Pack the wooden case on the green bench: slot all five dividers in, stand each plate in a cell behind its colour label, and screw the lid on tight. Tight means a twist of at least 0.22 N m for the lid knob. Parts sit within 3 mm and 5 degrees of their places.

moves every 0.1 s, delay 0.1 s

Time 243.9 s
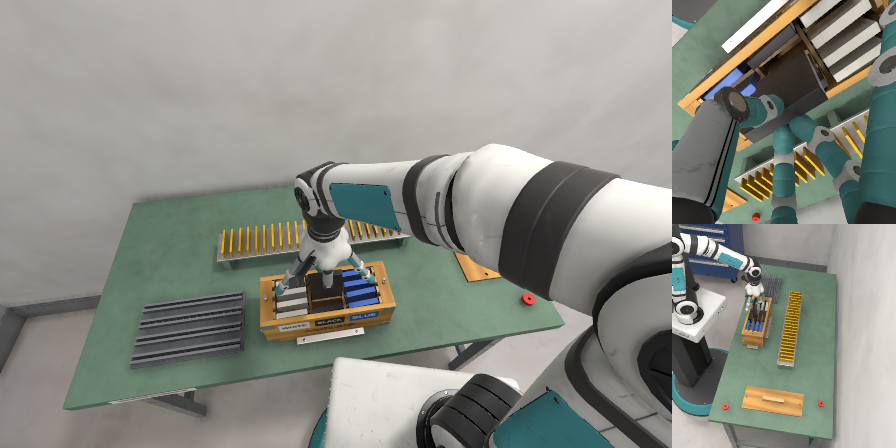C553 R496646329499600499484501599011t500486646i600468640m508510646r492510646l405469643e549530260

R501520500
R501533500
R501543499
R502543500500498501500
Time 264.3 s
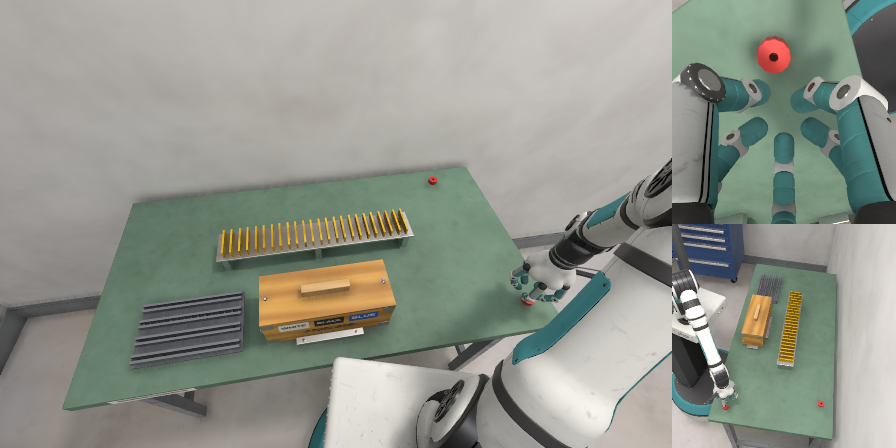C553 R633687340499600500406499465036t500469645i522493645m514519645r486519645l477493645e586546292

R513510498500494499500i500501500m499500500r500500499l500500499
R504505499t500506497i490504496m494492496r506492495l510503495
Rt500502500i501500500m500501500r499501500l499500500
hold
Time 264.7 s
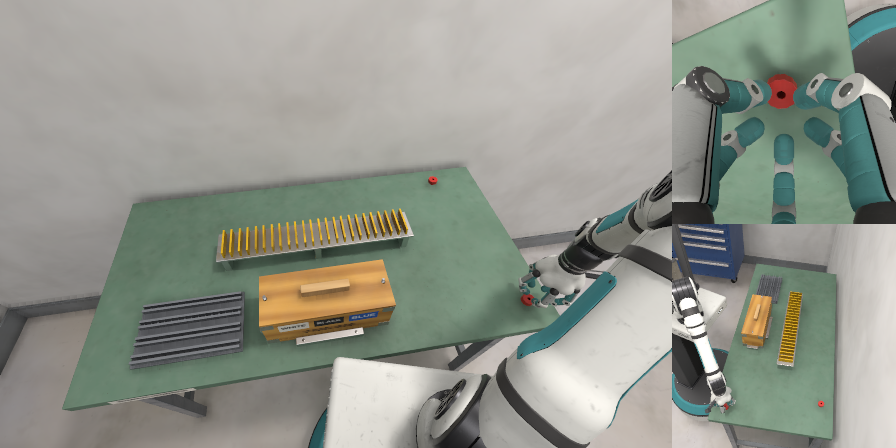C553 R638691340500600500409500458033t500472645i522493644m514519644r487518644l478493644e592550294

hold
R500499499l497499501
hold
R499498498
hold
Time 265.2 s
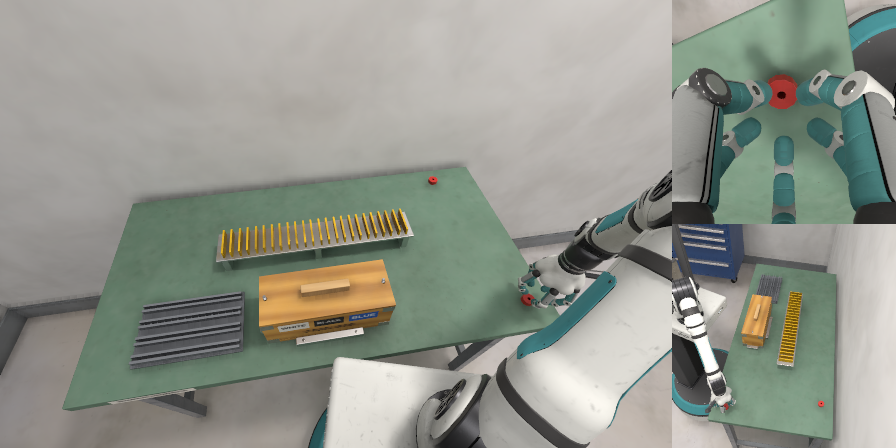C553 R638691340500600500409500458041t500471646i527491646m517523646r483523646l473491647e592550294

hold
hold
R500503500
R500507501
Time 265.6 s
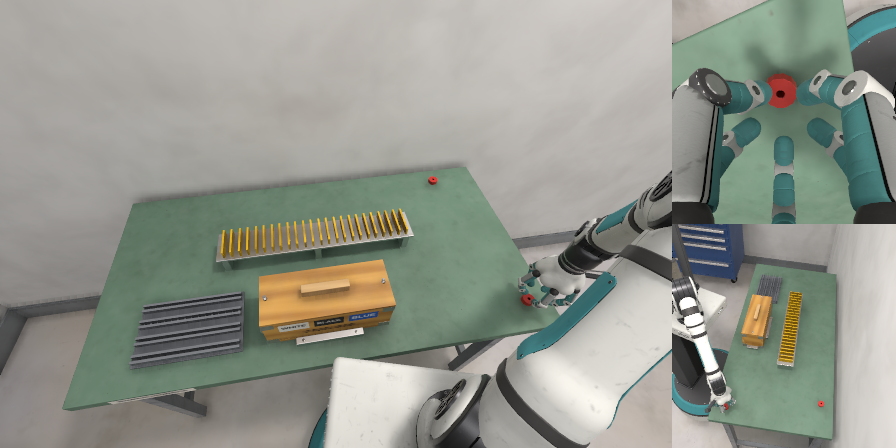C553 R638691340500600500409500458041t500471646i527491646m517523646r483523646l473491647e591550294

R501509501
R501509500
R500511500
R499514499
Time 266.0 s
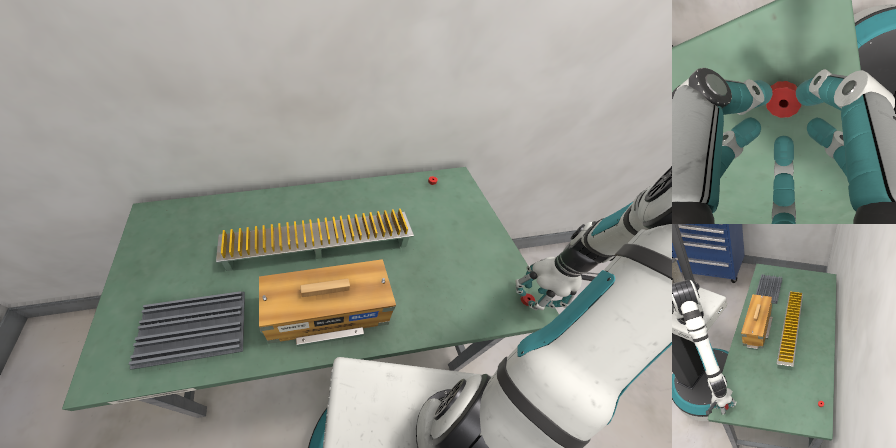C553 R639695341500600500409500458041t500471646i527491646m517523646r483523646l473491647e593552296

R499515499
R500513499t500501500i499500500m500499500r501499500l502500500
R500508499t500505500i496501500m498497500r503496500l505501500
R500503499
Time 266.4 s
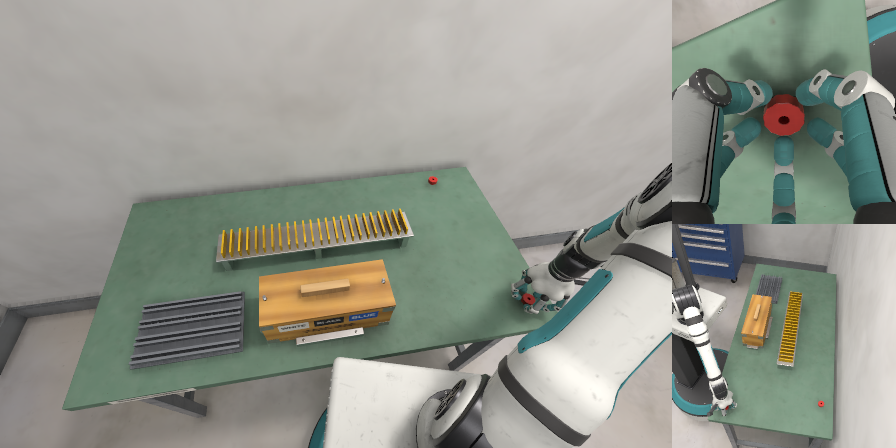C553 R639701340500600500409500458041t500472646i527491646m517523646r484523647l473491647e596556298

Rt500505500i496501500m498497500r503496500l505502500
Rt500505500i496501500m497497500r503496500l505502500
Rt500505500i496501500m498497500r503496500l505502500
Rt500499500i500500501m497497500r500500499l501500500
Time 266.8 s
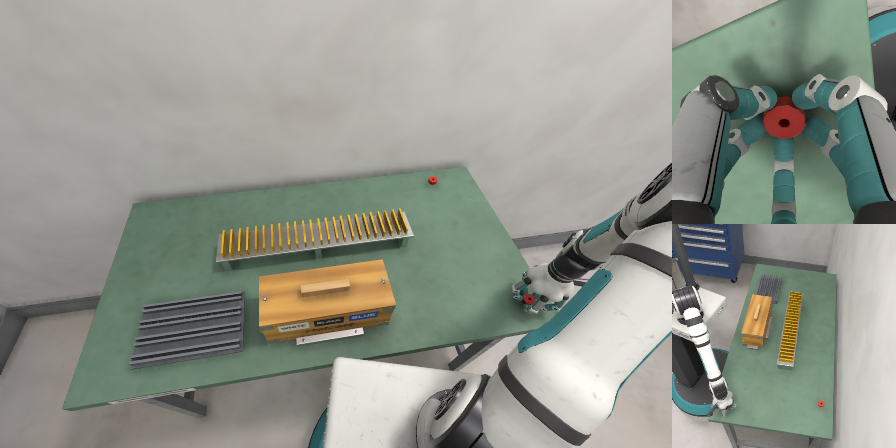C553 R639702341500600500409500458032t500477647i523493646m514520646r486519647l478493647e596556299

Rt500501499i499500499m500499500r501498499l502500499
Rt500505498i494502497m497496498r504494497l506502497
Rt500509496i489503495m495493496r507490495l511504495
Rt500511495i487504494m493490494r509488493l514505493
R499498499l513504493
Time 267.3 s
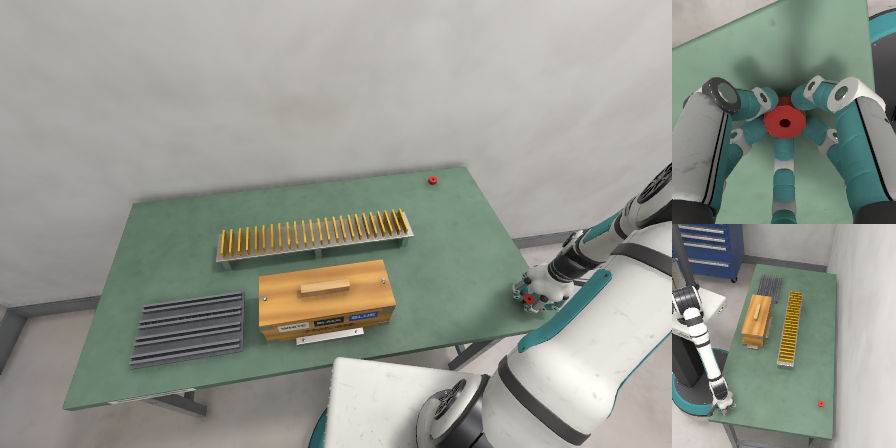C553 R639702341500600500409500458028t500479647i522493646m513518646r487518647l480494647e596556299

R499491499t500509496l513503494
R497483499
R483479501500495501500
R467478503500490501500
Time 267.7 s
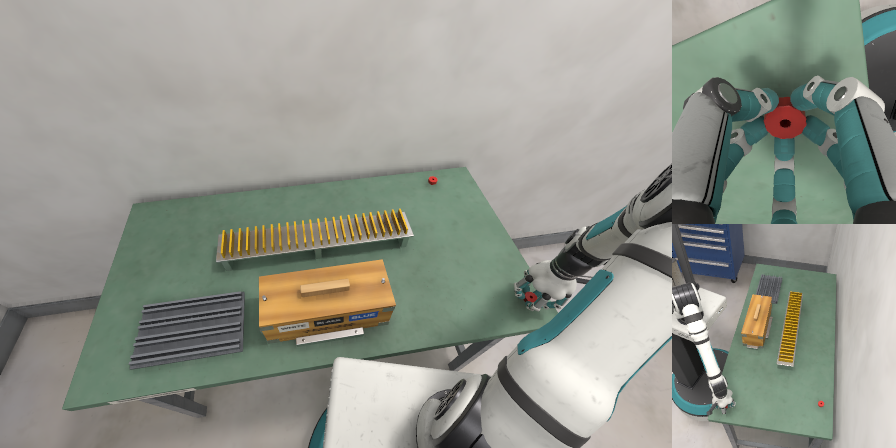C553 R637697340500600500410500457028t500479646i522493646m513518646r487518647l480494647e595554297

R456479504500488500500
R452480504500486500500
R452481504500486500500
R452481504501486500500
